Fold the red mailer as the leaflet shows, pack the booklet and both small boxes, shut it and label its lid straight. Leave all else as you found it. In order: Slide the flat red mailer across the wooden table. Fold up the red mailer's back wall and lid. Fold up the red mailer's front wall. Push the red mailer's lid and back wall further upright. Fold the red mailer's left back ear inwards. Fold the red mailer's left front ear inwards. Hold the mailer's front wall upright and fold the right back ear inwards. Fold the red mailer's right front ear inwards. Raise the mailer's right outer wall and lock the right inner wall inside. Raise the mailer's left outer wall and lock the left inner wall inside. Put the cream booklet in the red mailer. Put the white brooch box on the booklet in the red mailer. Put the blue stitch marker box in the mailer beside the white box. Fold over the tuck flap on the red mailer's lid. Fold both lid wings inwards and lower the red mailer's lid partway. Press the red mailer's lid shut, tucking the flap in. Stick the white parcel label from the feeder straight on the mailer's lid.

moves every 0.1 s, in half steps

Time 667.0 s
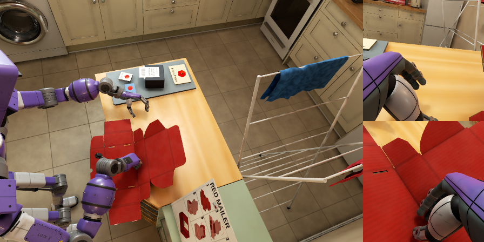C559 R472788354498600498575503566017t515529625i521562625m504562625r488563621e437748266 L475780427541572444412514454061t515491624i521415625m504415625r488414622e361759426

R502530500t500502500 L401486457526510482500
R500530498500500500500t500501500 L413492436524510484500
R500526498 L419496420524510484500
L423500415524510484500
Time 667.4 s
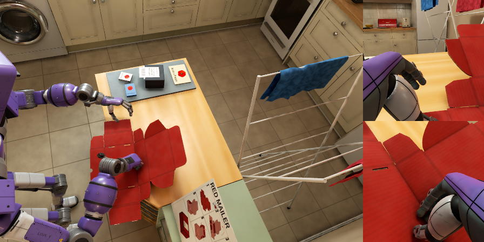C559 R473790354497600498575503566014t515531624i521560624m504561625r488561621e437749267 L455778415547576456413533465062t515491624i521415625m504415625r488414622e338762423

R498526496m500502501 L427502413524510484500
Ri500504502r500502501 L426502413524510484500
Rt500502500m500503501 L425502415522510484500
Rr499503502 L425502415524510484500
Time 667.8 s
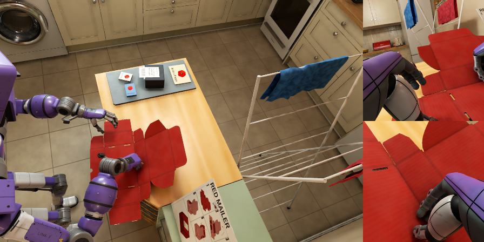C559 R473790354497600498575503566015t515530625i521559625m504561625r488561621e437749267 L439778397554577467416549478062t515491624i521415625m504415625r488414622e319764412

Ri500506502m500503501 L427502415524510484500
Rr499504501 L434504412524510484500
Rt500503499i500507502m500503501 L444510409524510484500
L463522400524510484500
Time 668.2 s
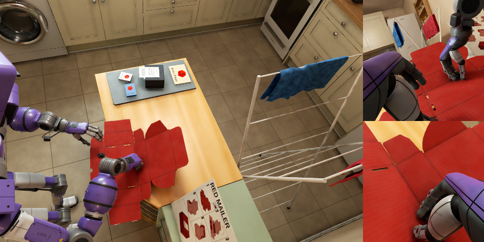C559 R473790354497600498575503566015t515530625i521559625m504562625r487562621e437749267 L424779378561575477422562494062t515491624i521415625m504415625r488414622e302760397

Rt501503499i501508502r500504501 L485534400524510484500
Rm500503502 L507556418526510484500
Rt500500501i501509502 L527566446523510486500
Rt500499501i501510503m499503502 L552534485512506495500
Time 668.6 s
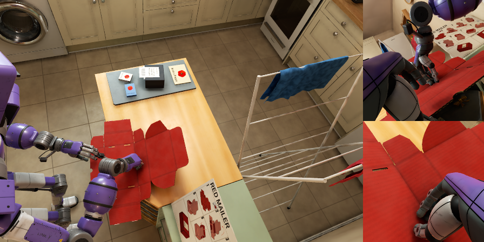C559 R473790354498600498575503566012t515533624i521559624m504562625r488562621e437749266 L424789361569571487430570511062t515491624i521415625m504415625r488414622e303763385

L567490514506502505500
Rt500498500i501510503m499503502 L555458517503500516500
Rt500497500i501510503r500504501 L537444509502500522500
Ri501510502 L539440508504500526500t499493500
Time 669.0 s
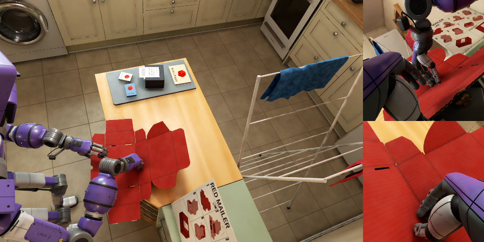C559 R473789354498600498575502566013t516534624i521561626m504563626r487565622e437749266 L434783363562578489424563514069t516498624i521415625m504415625r488414622e314770385

Ri501510502r500498500 L549450510505500529500t499491500
Rt499494502r500497499 L563464516505500531500t499490500e627534521
Rm500501501 L567478518505500529500t498491501e635522542
Rt499494502m500500501r500498499 L566492520505500529500t497490501e630506554
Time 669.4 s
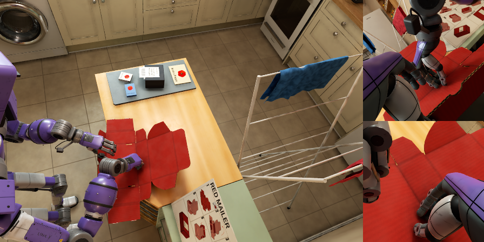C559 R473790354498600498575502566013t516534624i521562625m504564626r487564622e437749266 L445776365544590492412545517067t517497624i521415625m504415625r488414622e338777388

Rr500499500 L566504522506500527500t496489501e618494545
Rt499494501 L558514521504500524500t495488500
Rt499494501m500499500 L547520516504500520500t495488500
Rt499498500 L539526512504500518500t495489499e554486523
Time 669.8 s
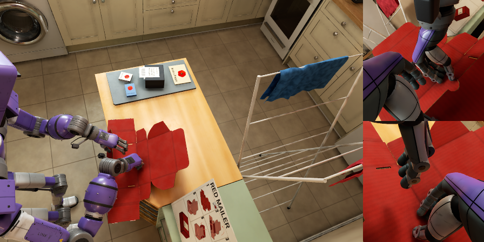C559 R474790354499600498575502566020t515528625i521562626m504564626r487563622e437749266 L455778369527596495405527518063t517493625i521415625m504415625r488414622e358775394

Rt500500499m501498500 L535526511503500514500t495490499e545482534
Rt500501500 L523518512501500508500e526488524
Rt500502500 Lt494489499e507496511
Rt500503500m500499500
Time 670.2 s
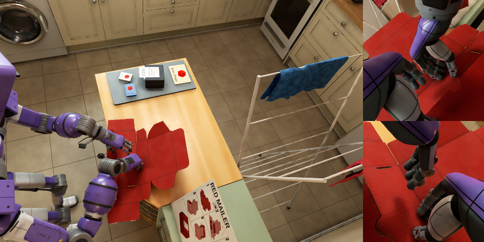C559 R473790354499600499575502566019t515529625i521564626m504562626r487563622e437749266 L459781369519598496404519518064t518494624i521415625m504415625r488414622e365773399

Ri501507502 Lt492488499
R492528497t500499499i501509501m500503499r500503500 L501506506t492487499
R489526493t500492499i501516500m500509499r500509500 L483492507495498493500
R485524489t500486500i501523499m500514500r500510500 L463476507491496487500t492487500
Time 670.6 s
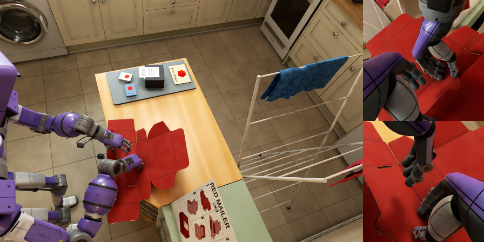C559 R473790354498600499575502566025t515527624i521568625m504567625r487568622e436749266 L456779370522597494404522516057t512487624i521415625m504415625r488414622e363773399

R483522486t500483500i501530498m500516500r500515500 L447470503491496489500t495491500
R483518488t500484501i501533498m500519501r500514500 L443470505493496493500t498496500
R485516489t500488500i501530498m500517501r500513500 L442466519491494505500t499500500
R487512491i500521498m500515501 L446464537489494515500t501503500
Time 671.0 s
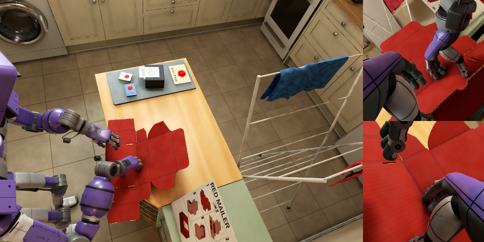C559 R470790351498600498575503566067t514509625i522600623m504582624r487583622e435749263 L444771372523597489404524511053t510482624i521415625m504415625r488414622e353774401

R489500493t501498499i500501500m500513501r500506500 L463480571486496519500t502505500
R493488493500500502500i499494501r500504500 L481498601482496518500t504508500
R496486498502500498500i499486502m500507501r500501500 L490508616480498516500t504507500
R498490498502500496500i499487502m500496501r500499500 L496514614481498514500e480476548
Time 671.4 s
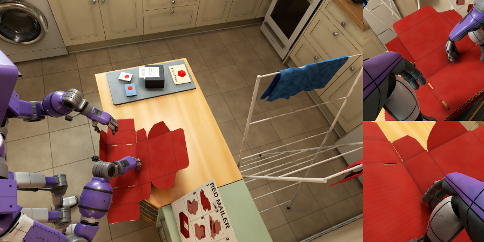C559 R468788350499600498575502566070t515508624i521593624m504594625r487588622e435749261 L440771393512597477401513507060t514490624i521415625m504415625r488414622e350770412

R498498498502500496500i500490501m500493500 L511530601479494508500
R498502498504500496500i500494501m500493500 L526540587480492502500t501501500
R498504500504500496500m500496500 L521532554486494501500
R500502500502500496500 L510514521496496500500
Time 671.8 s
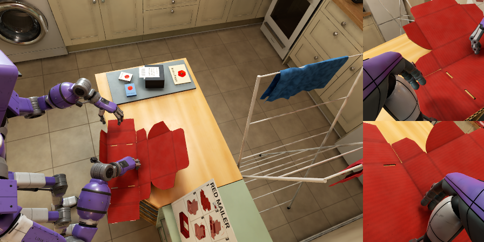C559 R468788350502600501575498566062t515508624i521585625m504586625r487586622e434749260 L444777408510593465401511501062t515491624i521415625m504415625r488414622e349767416

R498502500502500498500
hold
R500500500
hold
L499496490502500500500t500496500i500504500m500503500r500503500
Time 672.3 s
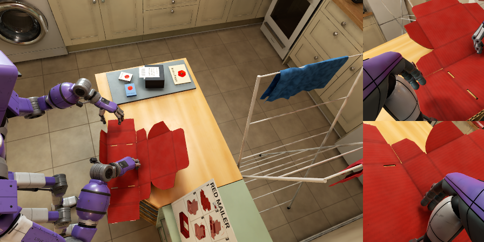C559 R468788350502600502575497566062t515508624i521585625m504586625r487586622e433749259 L444777408511593466401512500062t515491624i521415625m504415625r488414622e349767416

L494476453510502497500t500494500i500506500m500505500r500505500
L487458417521504492500r500505500
L483452398525504490500t500495500i500504500m500505500r500505500e515516471
L481460394523502494500t500495500i500503500m500501500r500504500e525516466
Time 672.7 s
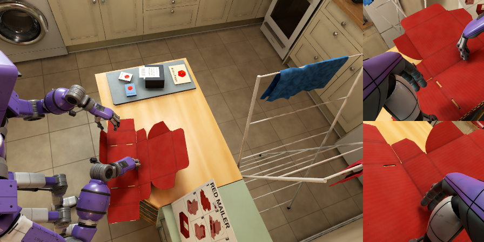C559 R468788350502600502575497566062t515508624i521585625m504586625r487586622e433749259 L442770393515596478401516504051t515486624i521421625m504420625r488419622e350770412

L475480397518498504500t501484498i500509499m500505499e534516461
L469498403517492512500t500497500i500502500m500502500e538516453
L468508405527480512500t500503500i500499500
L470508407539468508500i500496501
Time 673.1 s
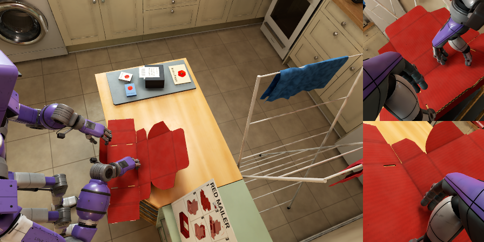C559 R468788350502600502575497566062t515508624i521585625m504586625r487586622e433749259 L435768372510599495401510499040t515479624i521425625m504423625r488422622e358773402

L483520440528474497500
L504544480507492485500
L514558503494506479500
L515556507490510479500
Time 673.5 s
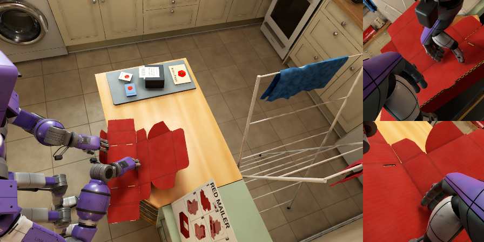C559 R468788350502600502575497566062t515508624i521585625m504586625r487586622e433749259 L435776365519598507402519490046t515484624i521423626m504423625r488422622e353775399

L512538505491508485500
hold
L502504502
L500502500
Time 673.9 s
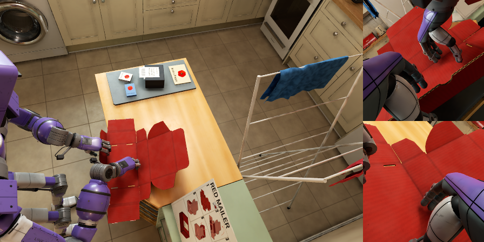C559 R468788350502600502575497566062t515508624i521585625m504586625r487586622e433749259 L437780366525597502403525493046t515484624i521423626m504423625r488422622e346774402

Lt500499501i500501500m500501500r500501500
Lt500495501i500505500m500505500r500505500
Lt500495500
Lt500494500i500506500m500505500r500505500
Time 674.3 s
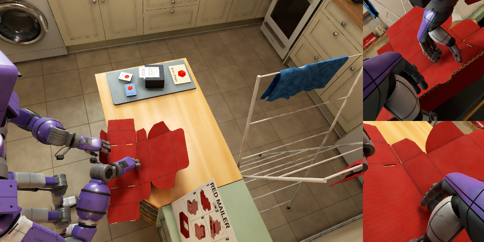C559 R468788350502600502575497566062t515508624i521585625m504586625r487586622e433749259 L437781365525597502403525493039t515481625i521426626m504426625r488425622e346774402

Lt500495500i500506500m500505500r500505500
Lt500496500i500506500m500505500r500505500
Lt500496500i500506500m500505500r500505500
Lt500495500i500506500m500505500r500505500
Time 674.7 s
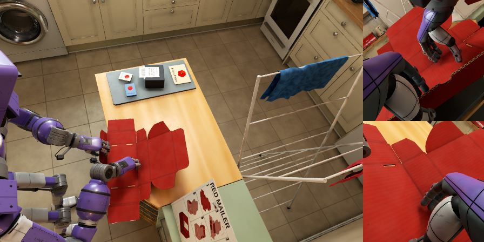C559 R468788350502600502575497566062t515508624i521585625m504586625r487586622e433749259 L437781366525597502403525493028t515475625i521433626m504432625r488431622e346774402

Lt500495500i500506500m500505500r500505500
Lt500495500i500506500m500505500r500505500
Lt500495500i500506500m500505500r500505500
Lt500495500i500506500m500505500r500505500
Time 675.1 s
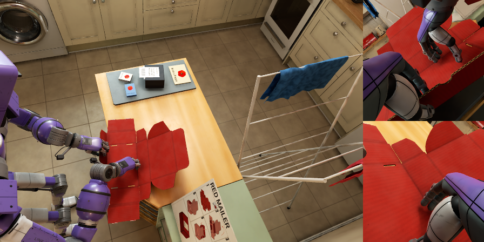C559 R468788350502600502575497566062t515508624i521585625m504586625r487586622e433749259 L437781366525597502403525493015t515470625i521440626m504438625r488437622e346774402

Lt500495500i500506500m500505500r500505500
Lt500495500i500506500m500505500r500505500
Lt500495500i500506500m500505500r500505500
Lt499495500m500505500r500505500
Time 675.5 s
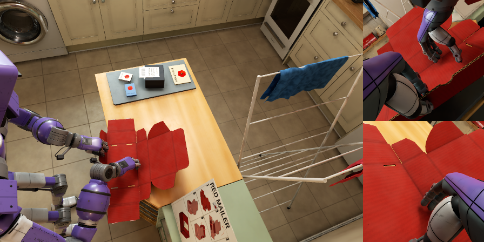C559 R468788350502600502575497566062t515508624i521585625m504586625r487586622e433749259 L437781366525597502403525493004t516464625i521447626m504444626r488443622e346774402

Lt499498500m500505500r500505500
Lt500494498i500505498m500501499r500508500
Lt501488495i499509496m500501498
Lt502482492i499512495m501502497
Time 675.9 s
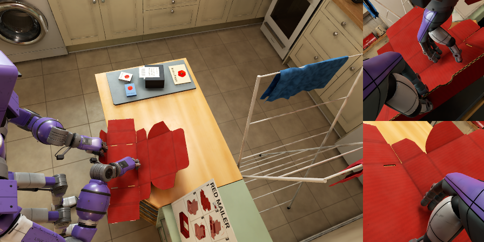C559 R468788350502600502575497566062t515508624i521585625m504586625r487586622e433749259 L437781366525597502403525493000t515463625i521448626m504448625r487450622e346774402

Lt502482493r501504498
L498500500500492500500r501504498
L498500498500480500500m500502500e503508472
L498500496500474500500
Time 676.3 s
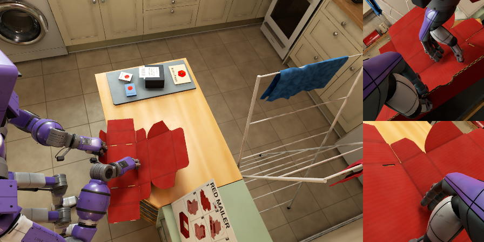C559 R468788350502600502575497566062t515508624i521585625m504586625r487586622e433749259 L436781365525597504404525486000t515462624i521449626m505448623r487450623e346775399

L501500494500474500500
L500500496500480500500
hold
R500500500
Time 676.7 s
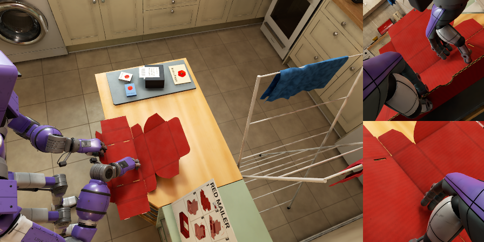C559 R468788350502600502575497566062t515508624i521585625m504586625r487586622e433749259 L436780365524597507407526473000t515462624i521449626m504449624r487451622e347776392

hold
Lt502484494i499509496
Lt501493498i500504499m500501500r500502499
Lt500501500i500499500m500499500r500499500
Lt500501500i500499500
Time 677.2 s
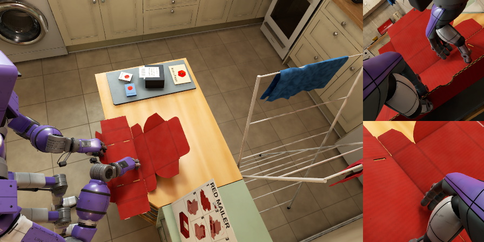C559 R468788350502600502575497566062t515508624i521585625m504586625r487586622e433749259 L436781365524597507407525474001t515464625i521449626m504448624r487450622e347776392

Lt500501500i500498500m500498500r500498500
Lt500501499i500494501m500497500r500497500
Lt500502499i500493500m500495500r500495500
Lt500509500i500483500m500489501r501490500
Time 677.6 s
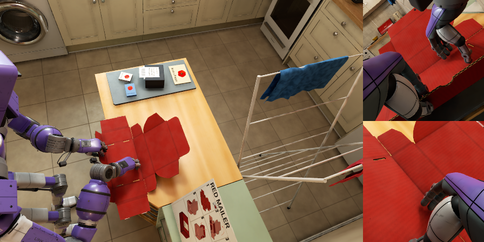C559 R468788350502600502575497566062t515508624i521585625m504586625r487586622e433749259 L436781365524597507407525473006t515467624i521446626m504444624r487446622e347776392

Lt500514500i500480499m500486501r500479501
Lt500517500i500481499m500486500r500477500
Lt500518500i500482500m500485501r500484499
Lt500512500i500488500m500484500r500487498
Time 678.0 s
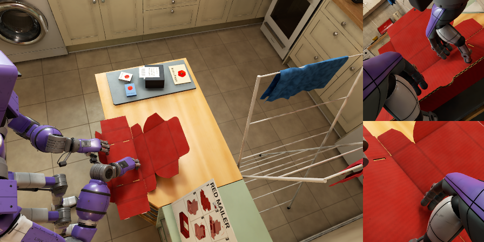C559 R468788350502600502575497566062t515508624i521585625m504586625r487586622e433749259 L436781365524597507407525473047t515486624i521422625m504426625r488423622e347776392

Lt500506500r500492499
hold
Li500499500
hold
hold
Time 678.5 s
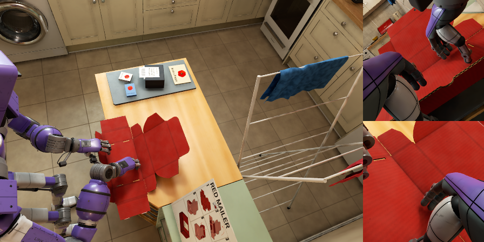C559 R468788350502600502575497566062t515508624i521585625m504586625r487586622e433749259 L436781365524597507407525473057t515489624i521417625m504417625r487416621e347776392

L490468495506494505500
L479426490513486511500
L490428519500488518500
L516462566480498522500
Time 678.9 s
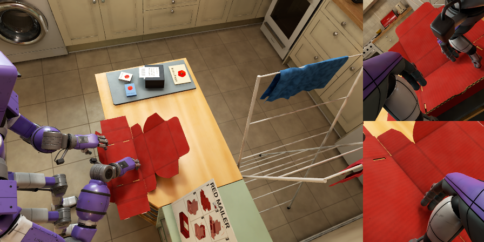C559 R468788350502600502575497566062t515508624i521585625m504586625r487586622e433749259 L434769367515599509407517468057t515489624i521417625m504417625r487416621e357777385

L533484599463506507500e517490558
L536484608455506484500e469490582
L536488608461498470500e440494561
L537504604469490467500
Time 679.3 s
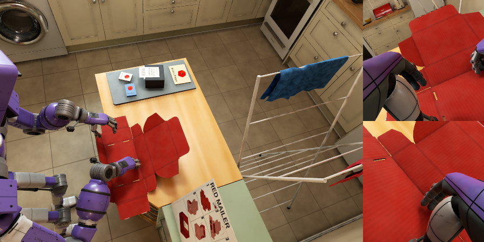C559 R468788350502600502575497566062t515508624i521585625m504586625r487586622e433749259 L443767389525595480408517465057t515489624i521417625m504417625r487416621e354775397

L543520604472488473500
L549528605471492483500
L551532603471494489500
L551532603469492489500
